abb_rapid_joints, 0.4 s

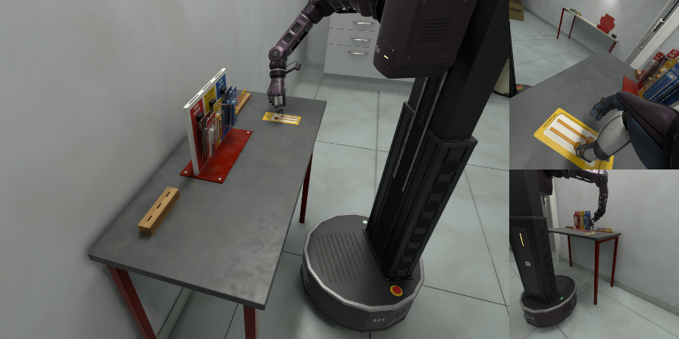R joints 66 73 -113 88 141 -41 -90, 341 -311 832, -19 8 -98, 37 93 1, 50, tips 13 8 105, 20 70 105, 5 70 105, -8 34 55, -18 33 50. Torso joints 740. Base. Camera 534 864 1459, -5 -78 -62, -100 7 -1
MoveAbsJ [66.2,73.0,-113.1,87.6,141.2,-41.4,-89.8], vmax, fine, tool0;
g_MoveTo 49.8;
Set_thumb [12.9,7.8,104.7];
Set_index [20.2,70.2,105.4];
Set_middle [5.0,70.3,105.4];
Set_ring [-8.5,34.1,55.2];
Set_little [-18.5,33.5,49.5];
Set_torso [740.1];
Set_base [0.0,0.0,0.0];

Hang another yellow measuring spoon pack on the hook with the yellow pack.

MoveAbsJ [61.9,70.9,-111.8,84.9,143.7,-39.8,-93.4], vmax, fine, tool0;
g_MoveTo 50.0;
Set_thumb [12.9,7.7,104.6];
Set_index [20.2,70.4,105.4];
Set_middle [5.0,70.5,105.4];
Set_little [-18.4,33.5,49.0];
Set_base [0.1,0.0,0.0];
